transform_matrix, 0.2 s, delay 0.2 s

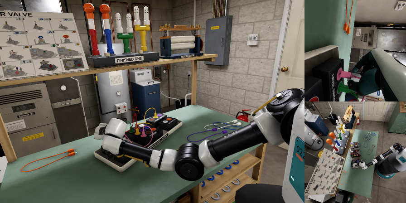R 702 -398 96, 10 -75 -65, 99 7 7, 9, tips 15 29 124, 15 65 125, 6 43 73, -10 40 66, -21 39 60. Base. Camera 284 299 547, 23 -92 -32, -97 -22 -6
matrix: 0.003 0.995 0.101 0.702 0.656 0.074 -0.751 -0.398 -0.755 0.068 -0.653 0.096; gripper: 0.009; thumb: 0.015 0.029 0.124; index: 0.015 0.065 0.125; middle: 0.006 0.043 0.073; ring: -0.010 0.040 0.066; little: -0.021 0.039 0.060
base: 0.000 0.000 0.000

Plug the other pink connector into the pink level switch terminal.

matrix: 0.003 0.995 0.101 0.703 0.656 0.074 -0.751 -0.398 -0.755 0.069 -0.653 0.096; gripper: 0.001; thumb: 0.015 0.036 0.124; index: 0.015 0.058 0.125; middle: 0.006 0.043 0.074
base: 0.000 0.000 -0.001
